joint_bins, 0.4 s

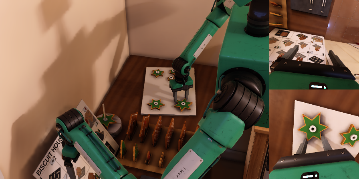R joints 47 66 -100 106 -127 50 -71, 374 -387 26, 0 1 -100, 81 58 0, 50. L joints 34 34 -24 99 46 -115 28, 584 324 272, 0 0 -100, 0 100 0, 110. Torso joints 845. Base. Camera 60 1071 1329, 28 -72 -64, -95 -32 -6

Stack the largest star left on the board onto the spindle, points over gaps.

145 125 138 140 143 154 127 102 128 128 128 127 128 128 128 255 128 128 128 128
